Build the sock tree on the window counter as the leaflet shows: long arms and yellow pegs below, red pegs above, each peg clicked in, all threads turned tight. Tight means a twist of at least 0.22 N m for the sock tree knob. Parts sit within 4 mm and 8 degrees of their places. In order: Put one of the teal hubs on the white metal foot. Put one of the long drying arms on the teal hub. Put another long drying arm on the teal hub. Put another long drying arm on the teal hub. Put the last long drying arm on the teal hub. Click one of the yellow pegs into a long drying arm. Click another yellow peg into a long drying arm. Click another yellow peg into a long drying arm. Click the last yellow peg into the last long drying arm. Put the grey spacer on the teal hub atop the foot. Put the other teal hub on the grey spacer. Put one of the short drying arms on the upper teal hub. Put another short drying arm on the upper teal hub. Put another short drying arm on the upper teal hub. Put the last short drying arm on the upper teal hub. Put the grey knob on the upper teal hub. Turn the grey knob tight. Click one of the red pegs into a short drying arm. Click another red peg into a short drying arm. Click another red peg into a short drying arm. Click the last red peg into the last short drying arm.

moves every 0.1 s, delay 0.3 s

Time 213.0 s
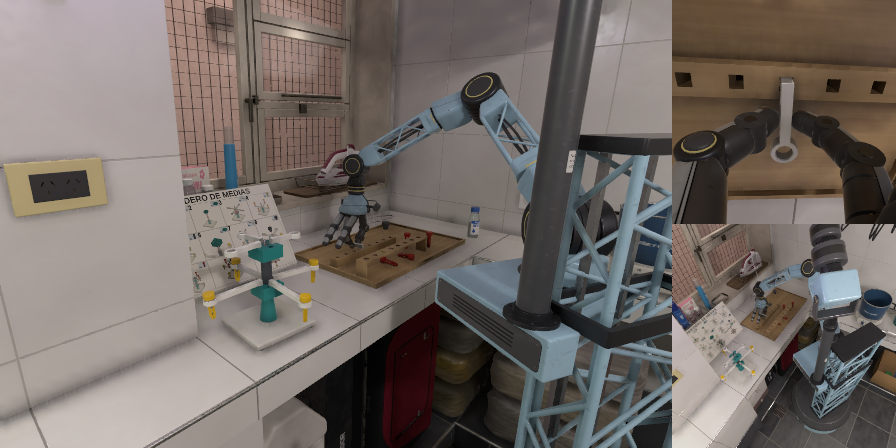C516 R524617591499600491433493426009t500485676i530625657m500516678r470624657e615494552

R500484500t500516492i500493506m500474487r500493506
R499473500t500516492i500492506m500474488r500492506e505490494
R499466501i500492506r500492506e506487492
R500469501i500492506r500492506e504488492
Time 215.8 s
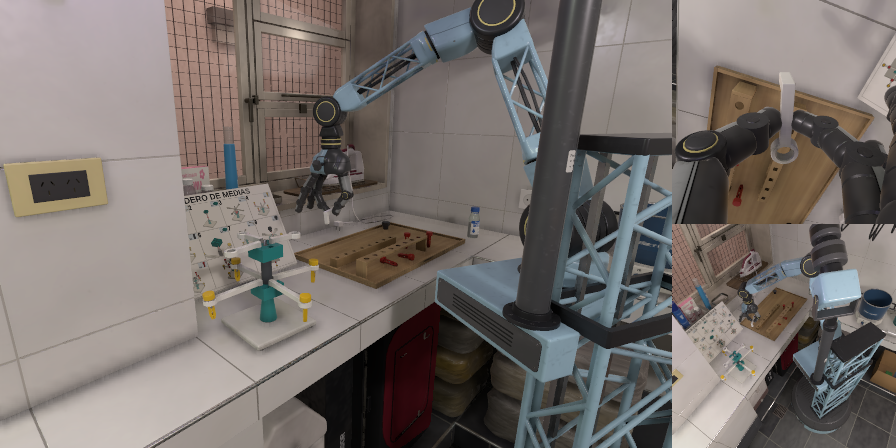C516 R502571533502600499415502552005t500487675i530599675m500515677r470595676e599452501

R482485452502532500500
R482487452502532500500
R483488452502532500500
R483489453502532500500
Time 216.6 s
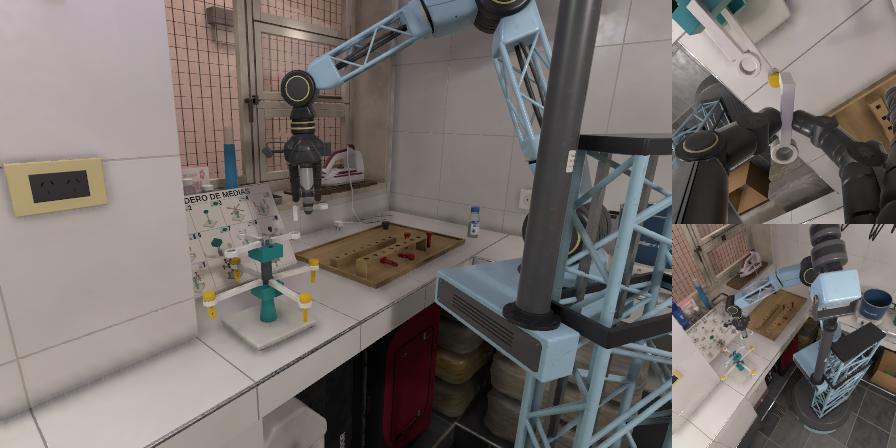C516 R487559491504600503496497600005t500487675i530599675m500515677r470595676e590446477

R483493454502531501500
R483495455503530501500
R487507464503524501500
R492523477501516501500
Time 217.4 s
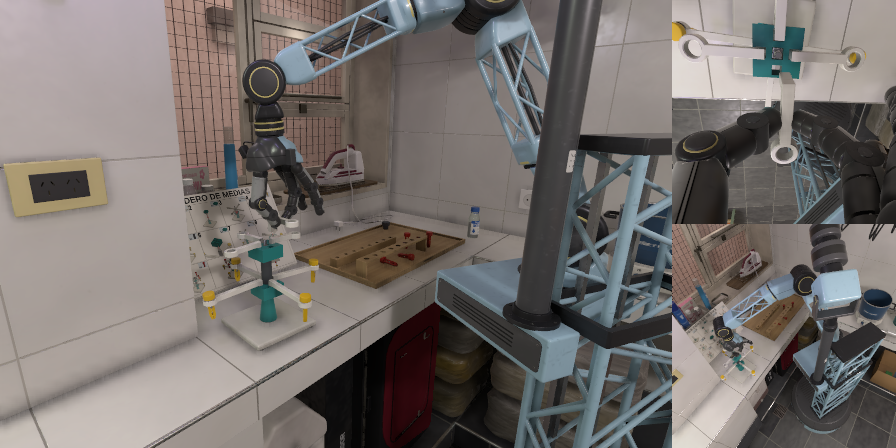C516 R474561458507600507567490573005t500487675i530599675m500515677r470595676e577448466

R501500501
hold
hold
hold
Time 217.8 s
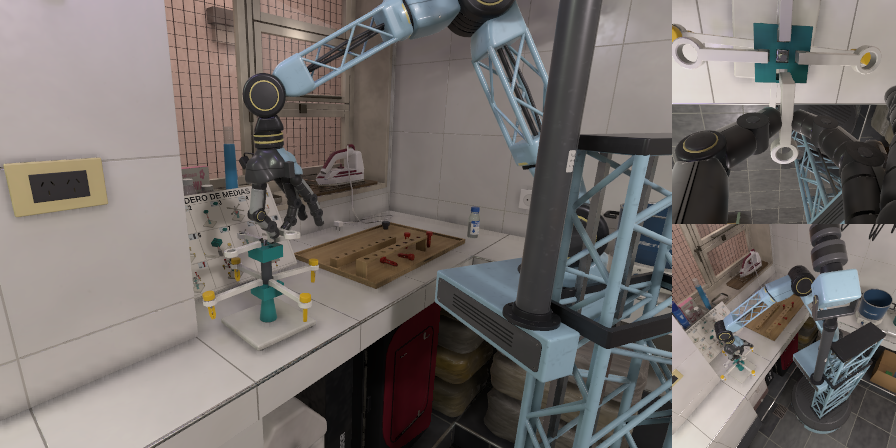C516 R474565458506600507568491572005t500487675i530599675m500515677r470595676e575449466

R500503499
R499506498501501500500
R499507498
R500506499
R500506500
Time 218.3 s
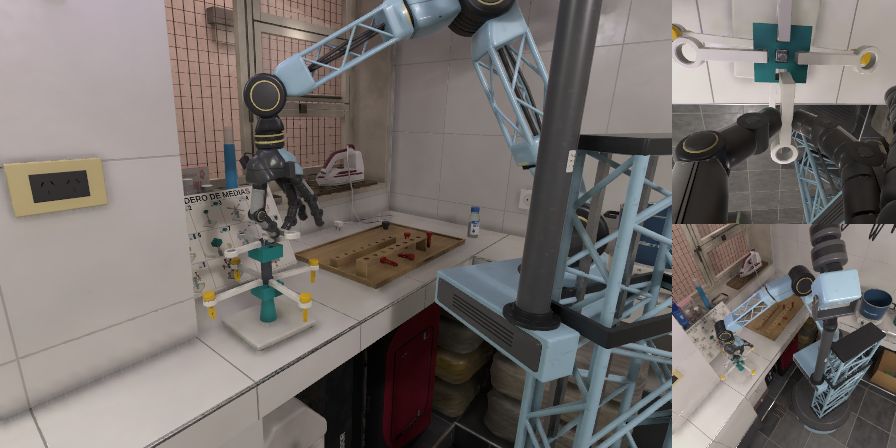C516 R474565457506600507568491572005t500487675i530599675m500515677r470595676e575449466

R500507500
R500509500
R500511500
R500512500
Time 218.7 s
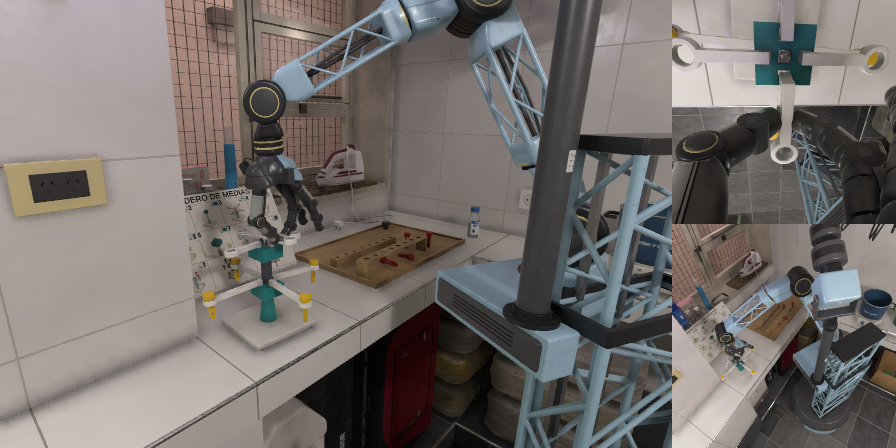C516 R474568457506600508569490572005t500487675i530599675m500515677r470595676e573450466

R500511500
R501506500500500501500
R501501500
hold
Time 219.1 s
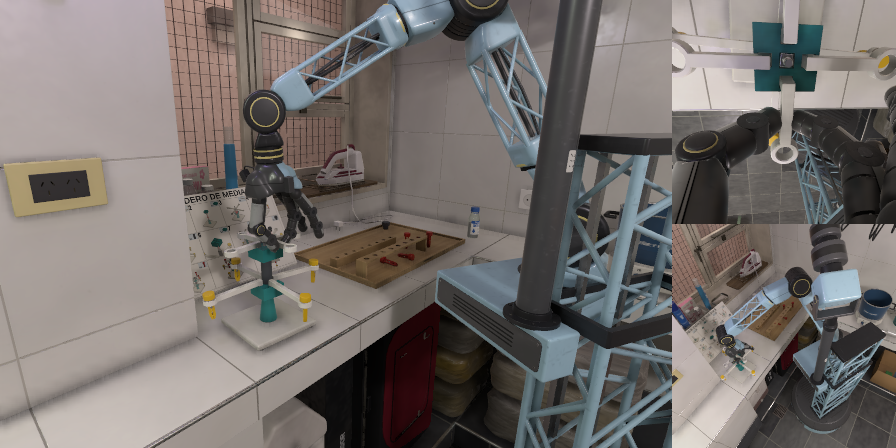C516 R474573457506600508569490572005t500487675i530599675m500515677r470595676e571451467

hold
hold
Rt500511495i500499500m500480491
R500498500t500504499m500493498
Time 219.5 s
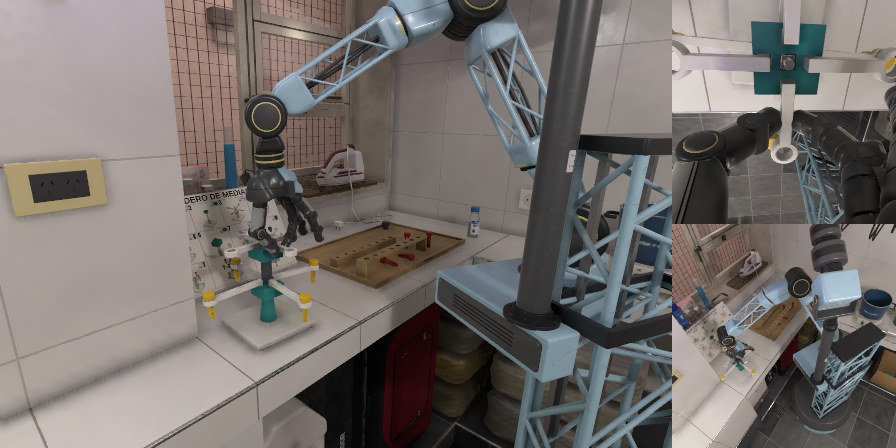C516 R474575457505600508569491572005t500487675i530599675m500515677r470595676e571451467

Rt500499500i500501500m500501500
Ri500501500
hold
R501499500t500499499m500500499
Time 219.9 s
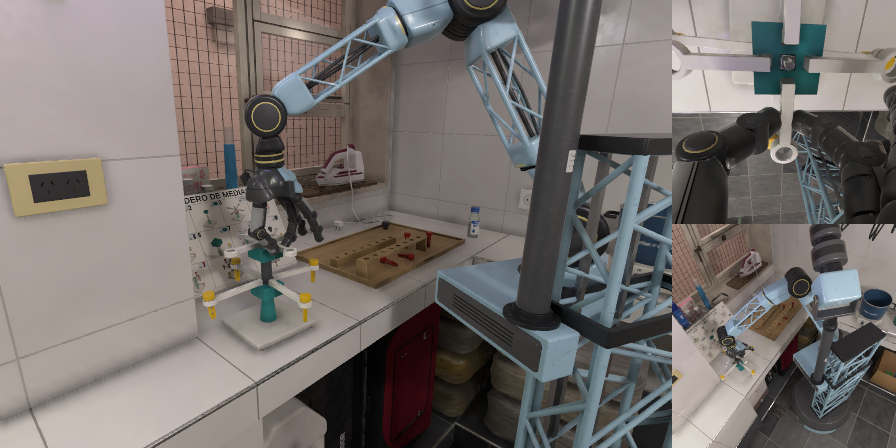C516 R474574457505600508569491572006t500486675i530597675m500515678r470595676e571451467

R501493500t500497499m500502499
R501485501t500491500i500508495m500506500r500510495
R502471505500499500500t500491500i500514491m500507500r500519489
R506461513t500495501i500515490m500503501r500520488e520492501
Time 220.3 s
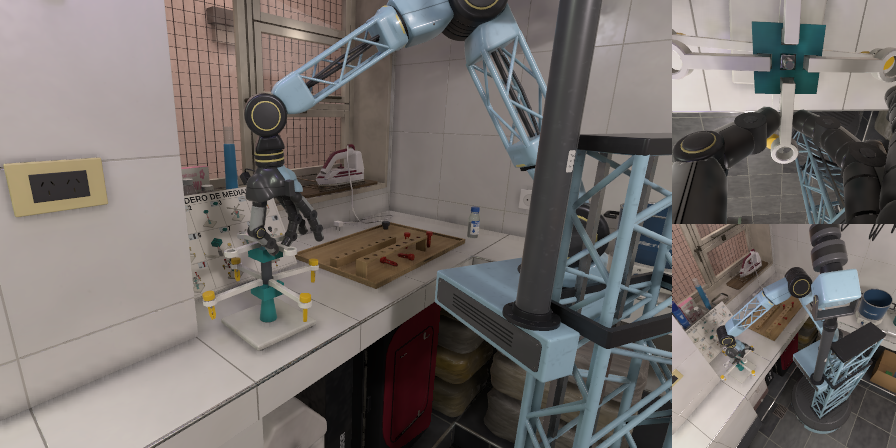C516 R474574457505600508569491572010t500484675i530599675m500517678r470595676e571451466

R513464531500497500500t500496500i500516489m500503500r500519487
R520475548499495499500t500494500i500513490m500506500r500513491
R523490557499495499500t500491500i500510492m500509500r500509493
R524502559500495499500t500488500m500511500
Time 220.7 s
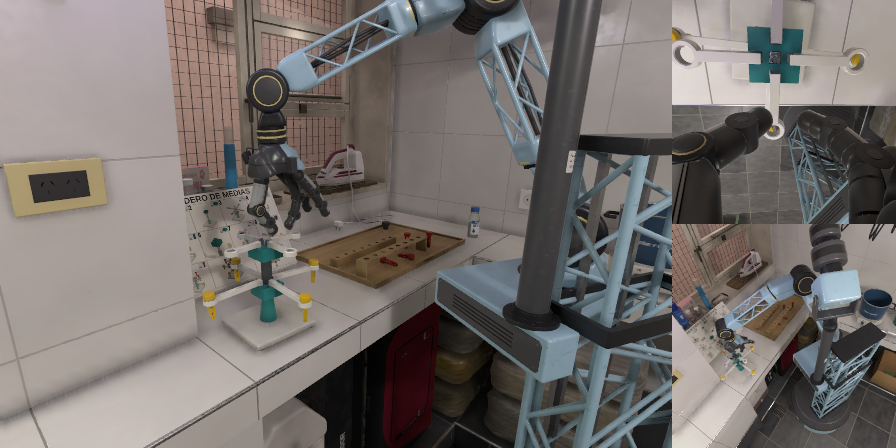C516 R475561461505600508568491573023t500477676i530612667m500523678r470613666e577448466

R525508560500494500500t500490500
R525508561500494500500r500501499
R526507561500494500500i500501499
R525507560500494499500
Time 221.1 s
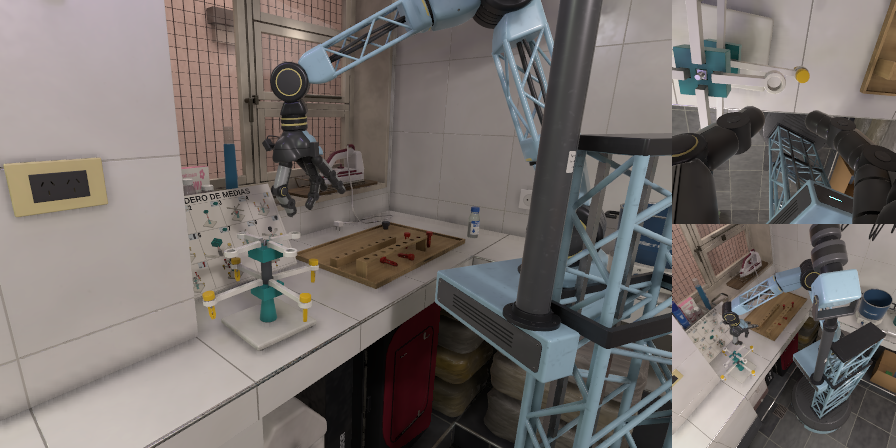C516 R485558485505600507562491578041t500468676i530624658m500532678r470624658e588445469

R525507560500494499500
R525508559501495500500
R525509559501495500500
R525509559500494500500
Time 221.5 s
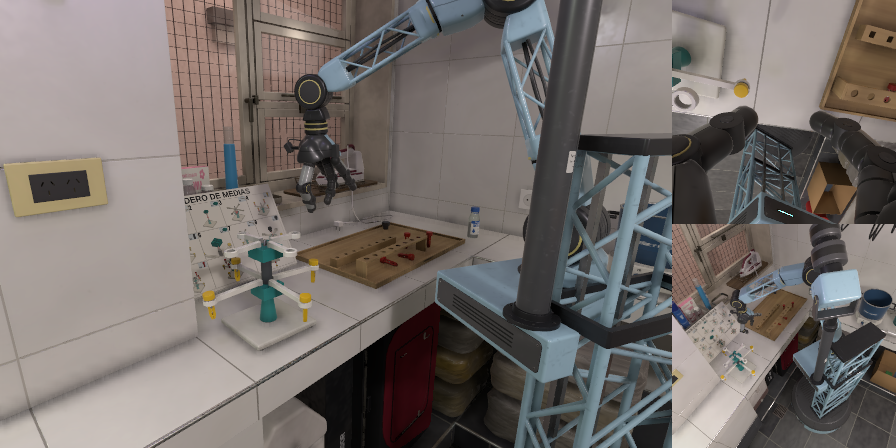C516 R496561511504600507554492584049t500463676i530625657m500535678r470624657e593444474

R525510560500494500500e506505524
R525510560501495500500
R525510560501495500500
R524511559500494500500
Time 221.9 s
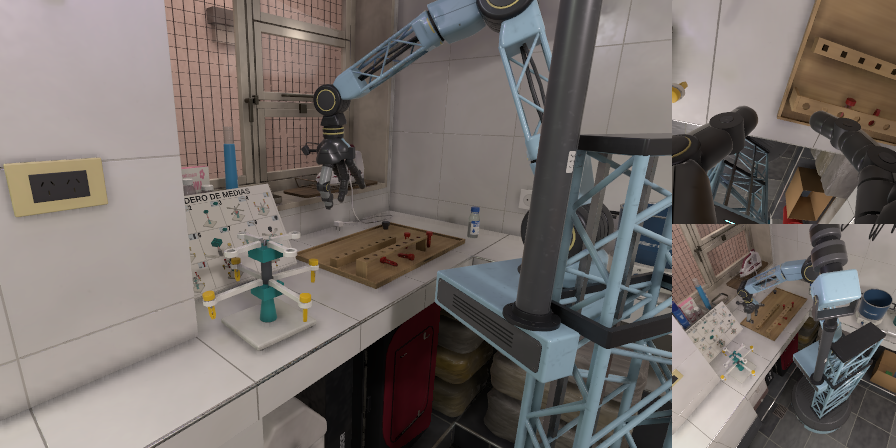C516 R507565537503600506546493588049t500463676i530625657m500535678r470624657e596445481

R524512559500494500500
R525513559501495500500
R525513559501495500500
R525513559501494500500
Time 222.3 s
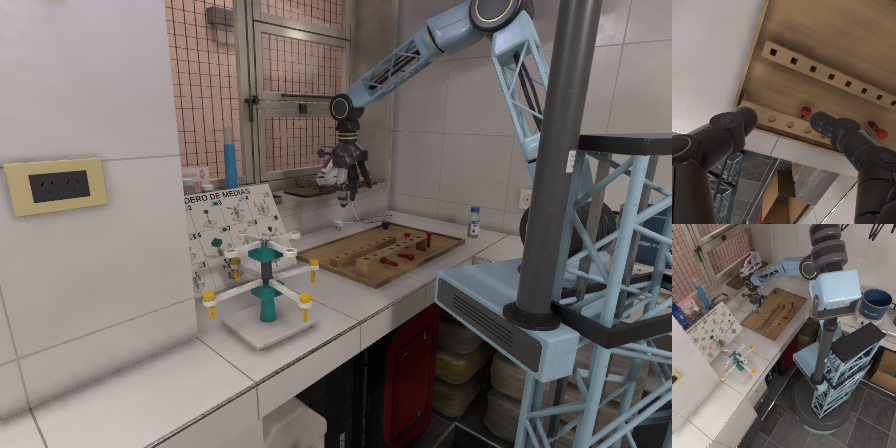C516 R517570562503600506538493592049t500463676i530625657m500535678r470624657e597449493

R524514559501494500500e507518536
R524515558501495500500
R524516558500495500500
R524516558500494500500
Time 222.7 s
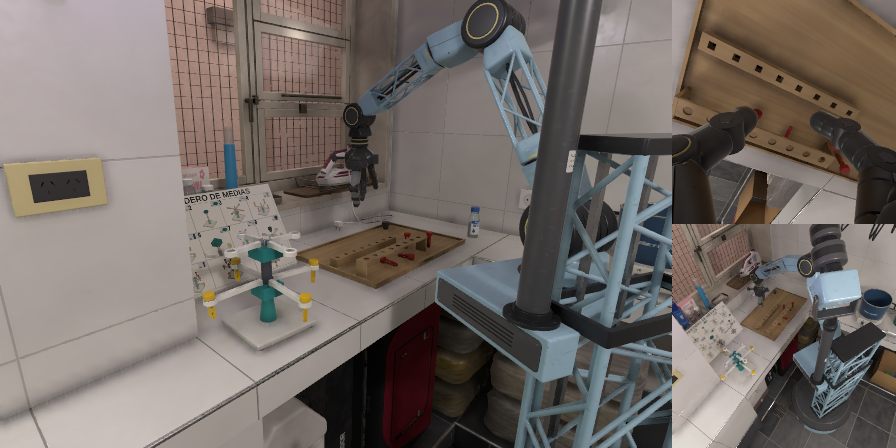C516 R528575588502600507530493595049t500463676i530625657m500535678r470624657e599455507

R524516558501494500500
R525517558501495501500
R524517558501495501500
R524517559501494500500
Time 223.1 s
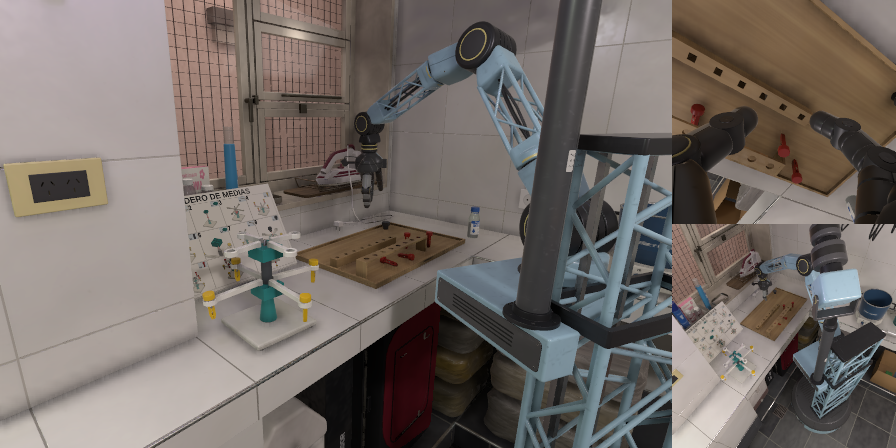C516 R538582613502600506522494597049t500463676i530625657m500535678r470624657e601465523

R523517558501494500500
R523517558501495500500e507542535
R523517557501495500500e507546534
R523517555501495500500
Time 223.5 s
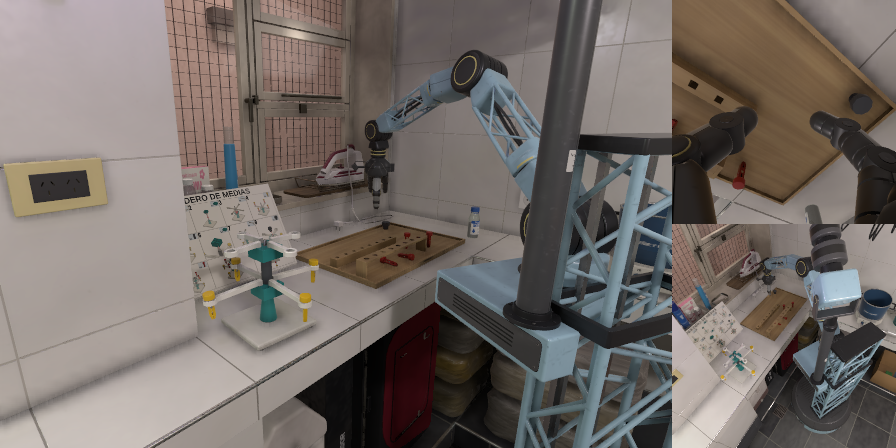C516 R549589638501600506513494599049t500463676i530625657m500535678r470624657e604479539

R519518549501495500500
R516519541502496500500
R510519526502497500500
R504516511
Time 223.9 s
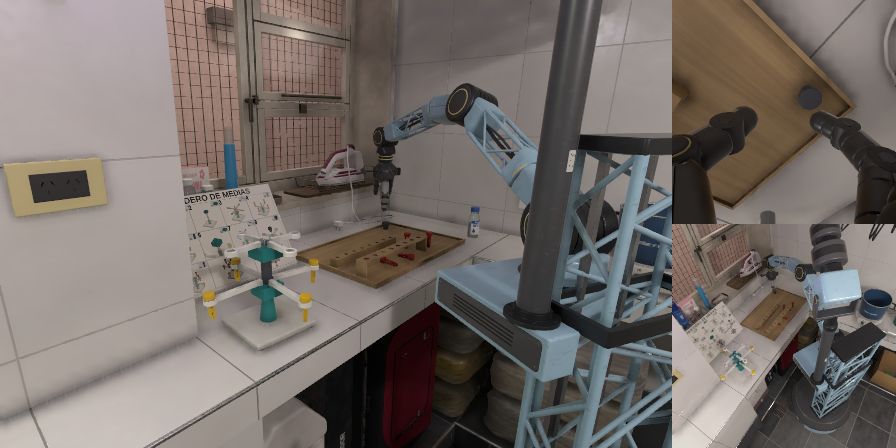C516 R559596662500600505505495600049t500463676i530625657m500535678r470624657e606500554

R499509502501500500500
hold
hold
hold
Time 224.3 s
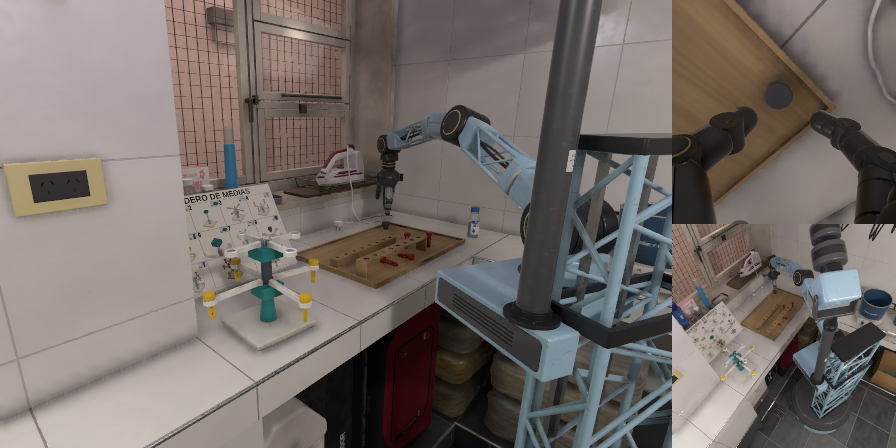C516 R563604671500600506502494600049t500463676i530625657m500535678r470624657e605515561

hold
R500504500
R500510499
R500520498
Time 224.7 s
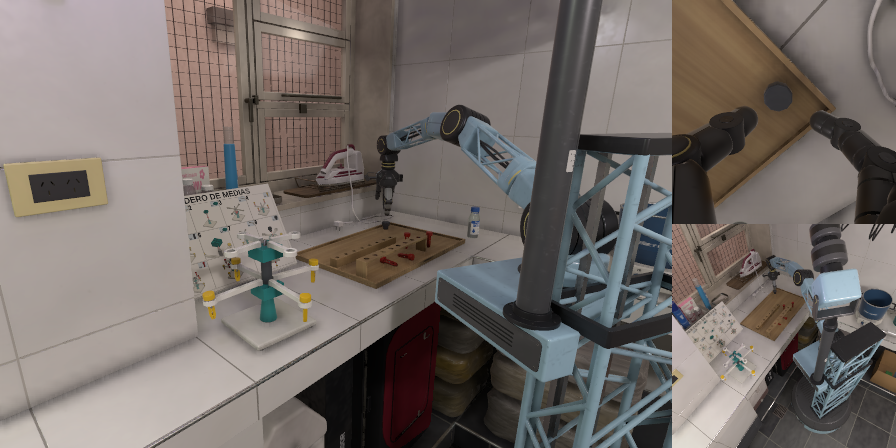C516 R562604671500600507502493600049t500463676i530625657m500535678r470624657e605515561

R501526498
R501526499
R501521499t500501500m500499500
R500514499t500505500m500495500
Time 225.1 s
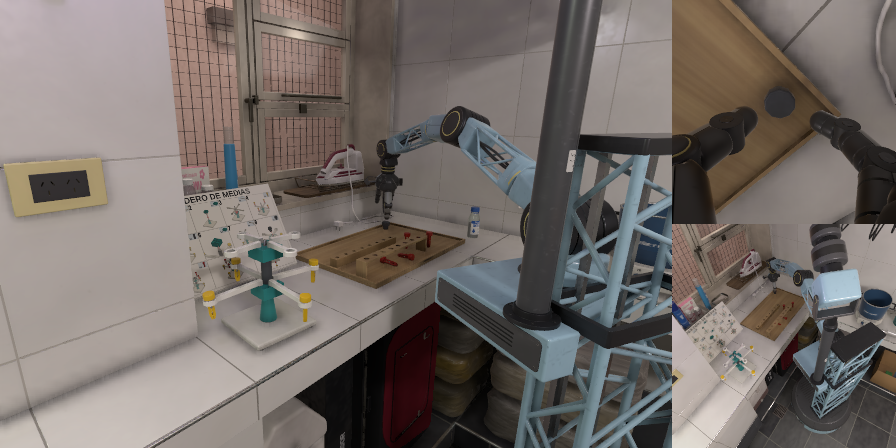C516 R562610671500600507502493600049t500463676i530625657m500535678r470624657e605516562

R500509500t500508500m500492500
R500505500t500511500m500489500
Rt500502500i500499501m500497500
Rt500507498i500495504m500489497r500495504
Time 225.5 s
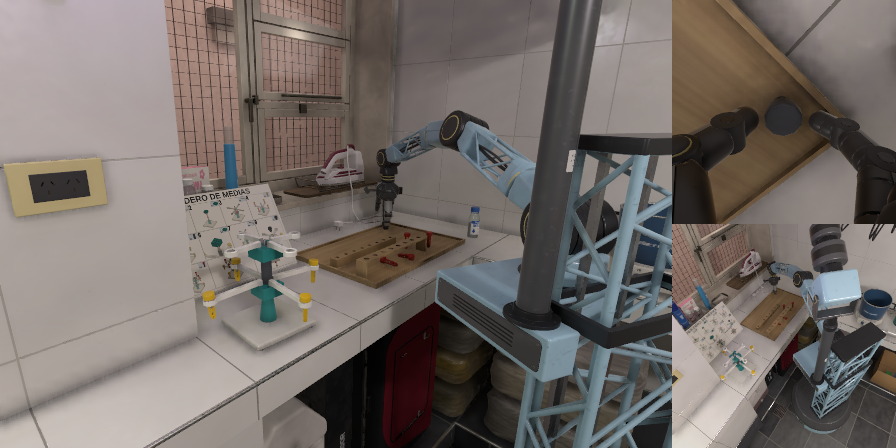C516 R563618671500600507502493600045t500465676i530625657m500533678r470624657e605519563

Rt500513495i500493506m500479492r500493506
Rt500518494i500493506m500473489r500493506
R500499500i500492506r500492506
R500495500t500519494i500492506m500473490r500492506
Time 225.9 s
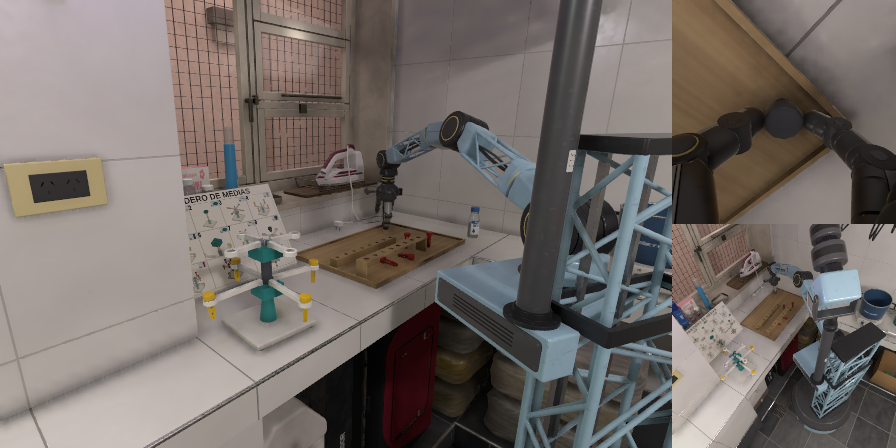C516 R563619671500600507502493600033t500470675i530622659m500527677r470622659e605519563

R500490500i500492506r500492506
R500482500i500492505r500492505
R500475499t500518494i500492505r500492505
R500470500i500492505r500492505
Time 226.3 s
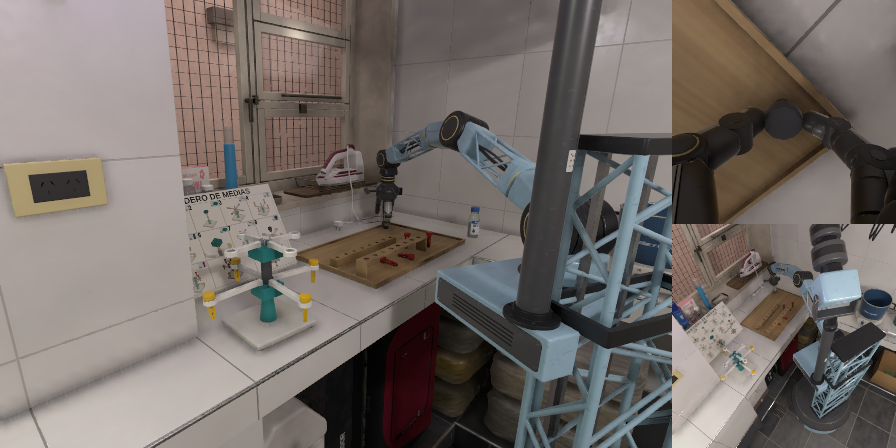C516 R563618671500600507502493600031t500472675i530613666m500526677r470613666e605519563

R500470500i500492505r500492505
R500477500
R500485500
R500493500
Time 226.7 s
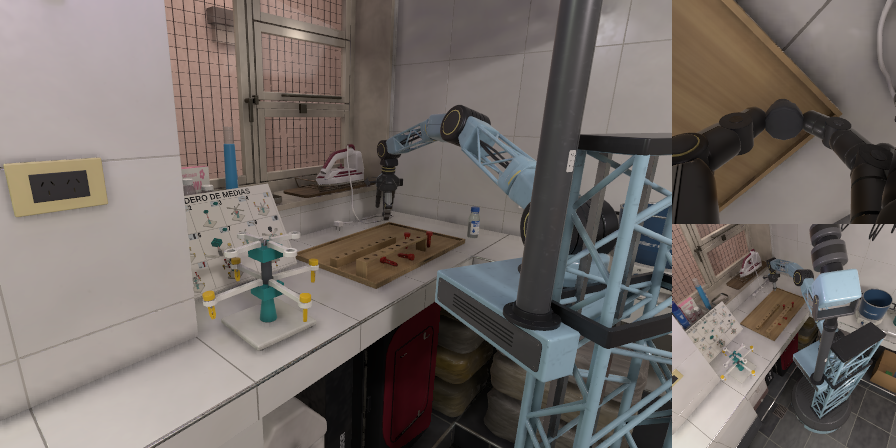C516 R563607671500600507502493600031t500472675i530604672m500526677r470604672e605515561

hold
hold
hold
R500494498500499500500
